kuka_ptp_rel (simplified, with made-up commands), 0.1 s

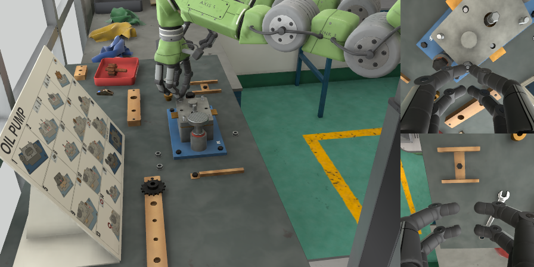R joints 33 -12 86 40 117 152 83, 445 -433 110, 0 0 -100, 100 1 0, 18, tips 18 -17 131, 18 17 130, -18 17 130, -18 -17 130. L joints -39 40 43 18 44 -125 -49, 535 -175 93, 0 0 -100, 67 74 0, 2, tips 19 9 146, 18 -9 145, -18 -9 146, -18 8 146. Torso joints 819. Base. Camera 584 834 606, -10 -84 -54, -99 12 -2

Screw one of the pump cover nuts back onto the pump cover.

R: PTP_REL {A1 0.05, A2 -0.03, A3 0.01, A4 0.02, A5 0.02, A6 -0.01, A7 -0.04}
R: GRIP(18.1)
L: PTP_REL {A1 0.38, A2 -0.32, A3 1.87, A4 -2.38, A5 -0.66, A6 1.17, A7 11.09}
L: GRIP(9.4)
